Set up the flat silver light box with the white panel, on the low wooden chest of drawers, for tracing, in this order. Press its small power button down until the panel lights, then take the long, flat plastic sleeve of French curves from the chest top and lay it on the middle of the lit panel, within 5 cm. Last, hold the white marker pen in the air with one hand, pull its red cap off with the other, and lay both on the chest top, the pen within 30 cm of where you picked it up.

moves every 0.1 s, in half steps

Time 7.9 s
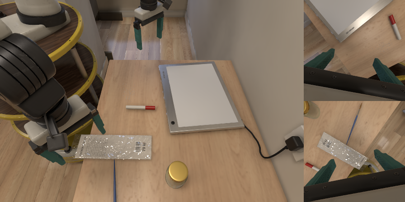C554 R453609292500600500428500431110e396480323 L497613414500600500428500431110e458478457

R498498499500500500497 L498498499500500500493
R496498499501498498500 L501500490500496500500
R493498496499494497490 L507506473500492500479
R490500492497488497500 L512514451500486500500
R489500490497484495491 L519520430500478500476
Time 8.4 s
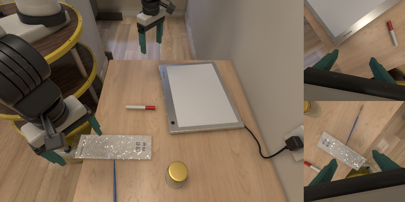C554 R452609291502600499433500426091e395480322 L500616406500600500434500425079e462480453

R485498487498480493500 L525522413501472498500
R483498482497474491490 L526526403501470498483e554542434
R481498481495472490500 L527528400500470500500
R481498481495472490491 L529528400498468499484
R482498484497472491500 L529526400499468497500
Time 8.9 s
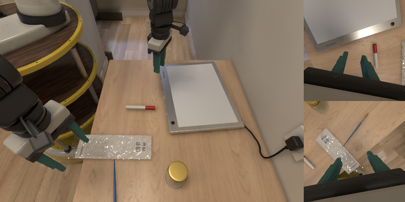C554 R448609286511599497453502412072e388477318 L508624379499600500459500409038e476491435

R480498483497472491490 L530526398501468498483e538550420
R480498483497472491500 L530528398501468498500e533556420
R480498483495472490491 L529530400499468497480
R481498481495472490500 L529532402498468499500
R482498484496474492494 L528538404498466499500
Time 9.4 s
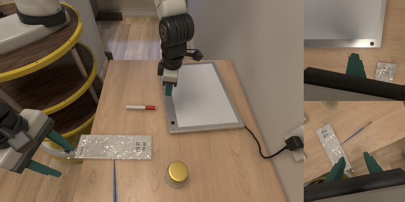C554 R444609281520598497479501402047e378476311 L517632352499600500489500401000e484505413

R484498484496476492500 L524548415501474498500
R485498489498480493497 L522554429501488498500e511576436
R488498492497484495500 L515548450
R491498495497488495500 L510538470
L505522485
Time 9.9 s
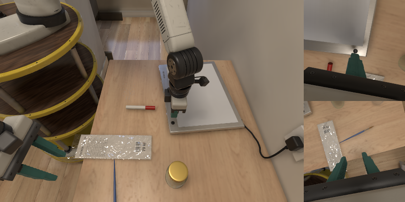C554 R441609278526597498494500400044e370477306 L521645337499600501498501400000e486522397

R496498499501498498500
L500500500
hold
hold
hold
L497496501
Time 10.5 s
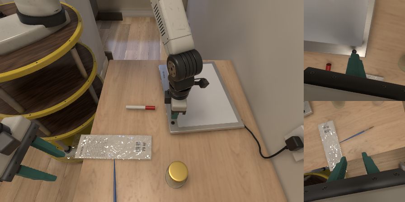C554 R441608278526596499495500400044e369477305 L521646336500600500498500400000e486523396

R497498501 L497496503
hold
hold
hold
L498510499
L498526499
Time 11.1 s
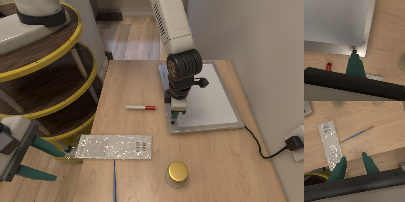C554 R441608278526596499495500400044e369477305 L521646336500600500498500400000e486524396

L498536499498500499500
L498538499
L497532501
L499522502
L499514502
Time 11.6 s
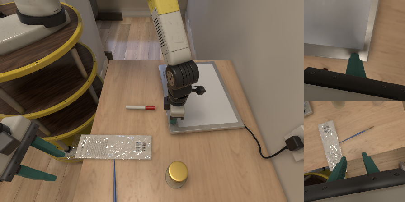C554 R441608278526596499495500400044e369477305 L521656336500600500498500400000e487530395

L498510499
L498510499
L497510501
L497506501
hold
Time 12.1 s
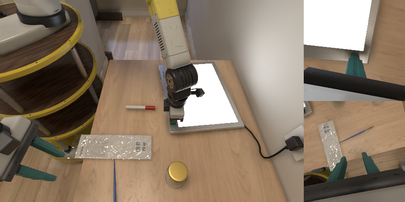C554 R441608278526596499495500400044e369477305 L521658336500600500498500400000e487532394

hold
L497486501e501500504
L496466501500500500510e499484508
L484446497500500500506e496462505
L468434489500500500524e489446501
L439448480e483448488
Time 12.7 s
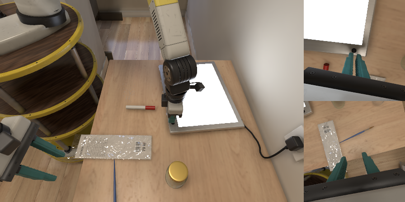C554 R441608278526596499495500400044e369477305 L518648335500600500498500400010e486523396

L415470469500500500533e480456472
L402488465e477468461
L400498464500500500539e475478456
L400502464e474484451
L402502465500500500519e471486448
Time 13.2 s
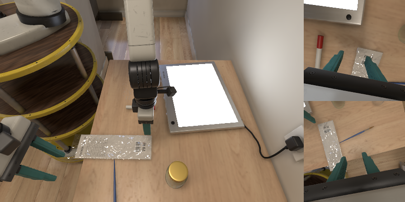C554 R441608278526596499495500400044e369477305 L493645325500600499498499400061e479513386

L402500465e467488447
L400502464500500500518e466490444
L400502464
L404506466500500500511
L419520471
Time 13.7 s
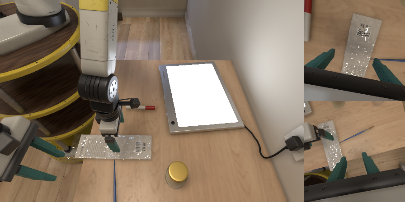C554 R441608278526596499495500400044e369477305 L466646315501600499498499400110e468508370

L439536480
L463540490
L486532497e503534486
L496518501e509526497
Le506512500
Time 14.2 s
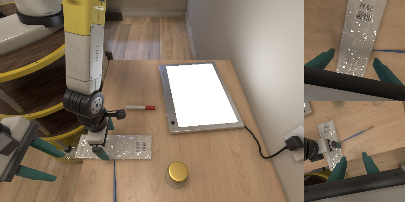C554 R441608278526596499495500400044e369477305 L457655312501600500498500400110e465514362

hold
hold
L500512500499500502500
L502524501
L502524501
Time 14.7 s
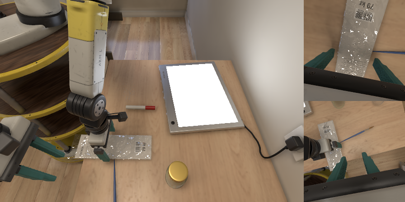C554 R441608278526596499495500400044e369477305 L458658312500600500498500400110e466517362

L499520502502500501500
L499516502
L500514500
L499514502
L499512502
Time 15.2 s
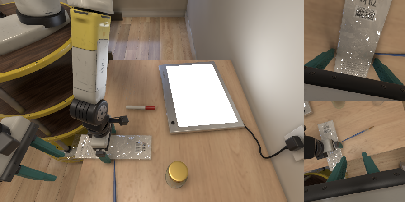C554 R441608278526596499495500400044e369477305 L458663312499600501498501400110e466521360

L499506502
hold
hold
L499498502500498500460
L499498502500498500460
L499500502500500500460
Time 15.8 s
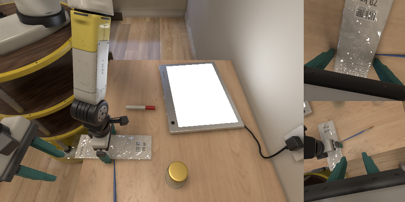C554 R441608278526596499495500400044e369477305 L458663312499600500499500400110e466522360

hold
L499498502500500500460
L499498502500500500490
L497500501500500500490
L497500501500500500490
hold
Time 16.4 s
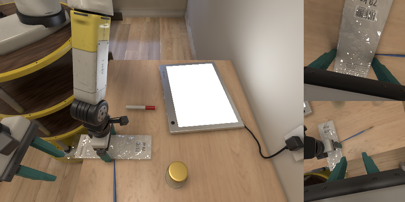C554 R441608278526596499495500400044e369477305 L458663312499600500498500400101e466522360

hold
hold
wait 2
L500486500
L500472500
L501458503
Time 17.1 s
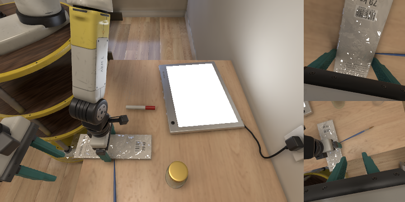C554 R441608278526596499495500400044e369477305 L458661312499600500498500400101e466519361

L503446505
L515430513500502500500
L528426524500508500500e521454551
L547442537500520500500e531470563
L561464546500530500500e539488566
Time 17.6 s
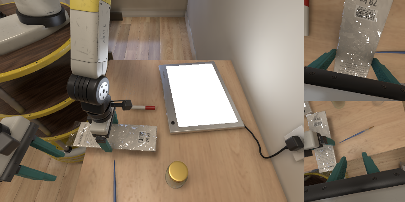C554 R441608278526596499495500400044e369477305 L464644317500600500491500400101e469507372

L573484554500536500500
L581496561500538500500
L585498562500536500500
L586498563500536500500e540520575
L585498562500536500500e538524576
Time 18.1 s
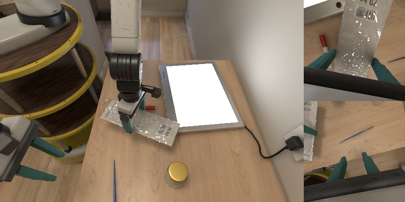C554 R441608278526596499495500400044e369477305 L486642333499600500457500410101e480508391

L584500564500536500500e533524572
L584500564500538500500e528524566
L585500562500538500500e524528565
L585500562501536498500e521530562
L585498562499536497500
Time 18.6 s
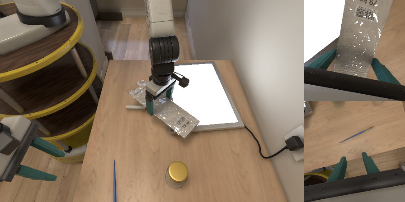C554 R441608278526596499495500400044e369477305 L510642350499600500428500430101e487515411

L584498564498536499500
L584498564500536500500
L585498562501538498500
L583498562501538498500e510544539
L585498562501536498500
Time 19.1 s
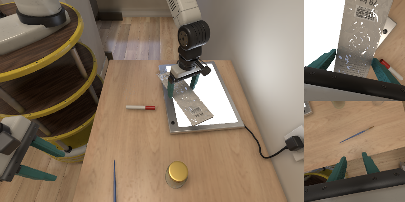C554 R441608278526596499495500400044e369477305 L533642367499600500409499460101e490523425

L582500563500536500500
L574506557500536500500
L564512547501532498500
L547526535501522498500
L530538523499512497500
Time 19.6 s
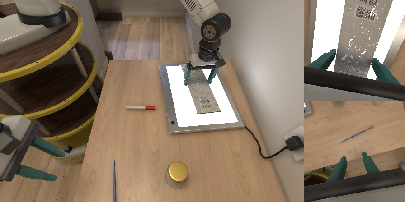C554 R441608278526596498495500400044e369477305 L553646381498600500401498488101e492536429

L515546513501506498500
L504546506e501548490
L500534500
L497522501
L498514499
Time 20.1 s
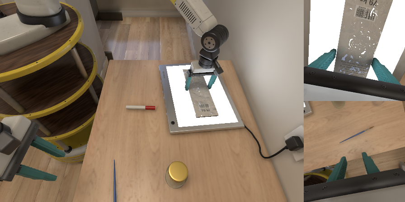C554 R441608278526596499495500400044e369477305 L555657383499600500400499491101e493546428

L498512499
L498506499
hold
hold
L496504501499500502510
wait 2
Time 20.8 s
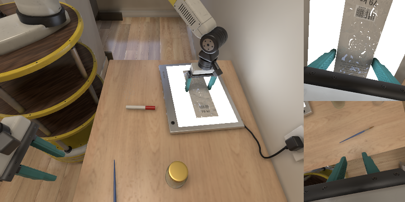C554 R441608278526596499495500400044e369477305 L555658383500600501400500490101e493546428

hold
hold
L494504500
R501502509 L494496500
R508508522 L494482500
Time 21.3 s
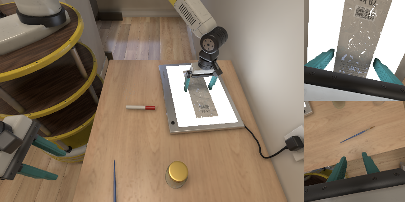C554 R441609279526596499495500400044e369477305 L555658383499600500400499491110e493546428

R516514541 L496460501
R524520559 L496442501
R535526573 L486430504498502499500
R538532582 L473420506498506499500
R540534589 L461426508497514503487e488442540
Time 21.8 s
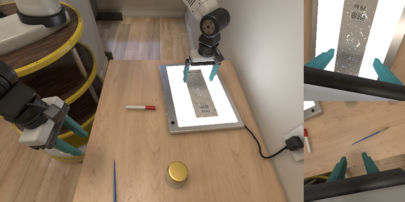C554 R450616298526597499495500400044e382478312 L551640384500600499400500494110e491532433

R540534589 L453446507492526504500
R540532587 L448464510490534505477
R540532589 L440472509490536505500
R540534589 L435478512490536505490
R540534587 L432482513490536505500
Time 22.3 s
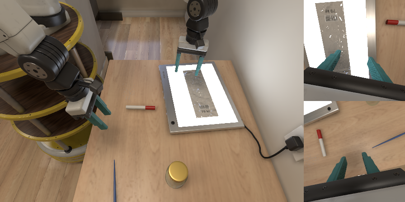C554 R462626322526597499495500400044e402481329 L536632387495599491403497526077e487522447

R540534587 L428484512488538504489e482492553
R540532589 L428484514488538504500e482496555
R540532589 L427484516490536505490e482496549
R540534587 L428482514490536505500
R538536582 L432484513490534505492
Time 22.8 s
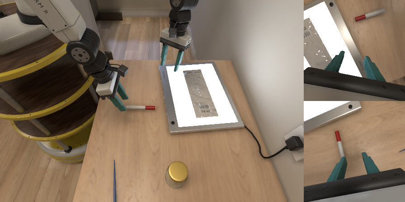C554 R474636347526597499495500400044e417489349 L517628390487598484419498558048e481518462

R533540577 L437486511490532505500
R526546560500500500500 L448488510492526506496
R518552540 L462490506494518504500
R509550522 L477494505497510501500
R501542509 L489496502
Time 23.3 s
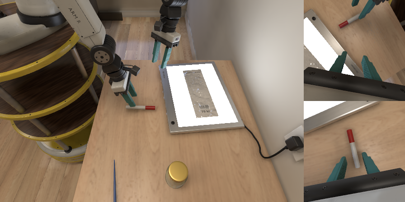C554 R479649359525597499495500400044e426501362 L507626392481597482430500572044e477517468

R499526504
hold
hold
R498498499
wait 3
L496500499
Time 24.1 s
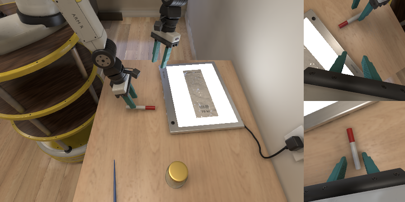C554 R480652359526597499495500400044e428504362 L507626392481597482430500572044e477516469

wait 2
L498498499
hold
R498500499
R499512497
R501524498500498500500
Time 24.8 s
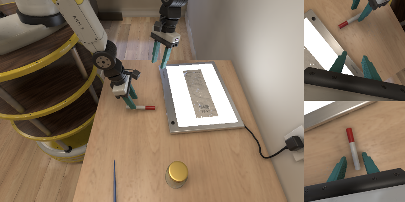C554 R480654359526597499495500400044e428505362 L506626392481597482430500572044e477517468

R501530498
R499528497
R501522498
R498518499
R497516501
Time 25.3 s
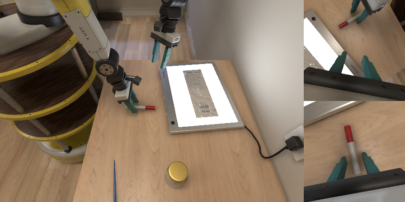C554 R480661358526597499496500400044e431512361 L506626392481597482430500572044e477517468

R497514501
hold
R498500499
R498498499500500500460
R498498499500500500460
R498498499500500500460
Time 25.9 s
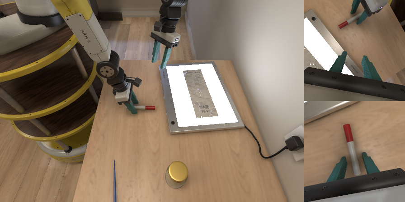C554 R480662358525597499495500400039e431514361 L506626392481597482430500572044e477517468

hold
R497498501501500498472
hold
hold
R500498500
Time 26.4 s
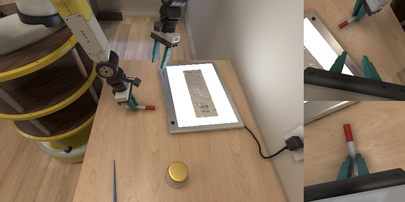C554 R480662358526597499495500400016e431514361 L506626392481597482430500572044e477517468

hold
hold
hold
R497484501
R497468501
R496452499 L493498496
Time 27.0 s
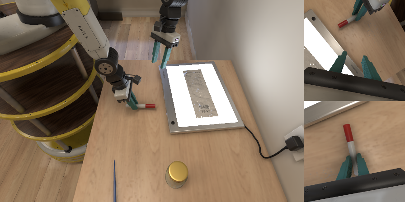C554 R480658358526596499495500400016e430511361 L506626392481597482430500572044e477517468

R494442500499498502500 L488498492
R489436501499492502500 L485500489
R484438499500486500500 L482500485
R485456499500476500500 L477500480e507506492
R489474502500466500500 L474502477500502500500
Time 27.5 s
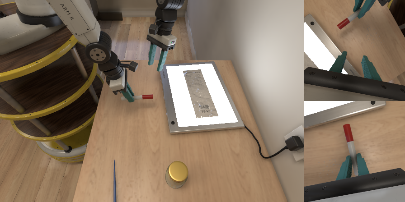C554 R477644358526597502510500401016e424498357 L502627388481597482430500572044e478516467

R491484503500462500500 L470504475
R489484501500462500500 L467504472
R487484500500462500500 L465502471
R489486502502462501500 L467502472
R487486502502462501500 L471502473
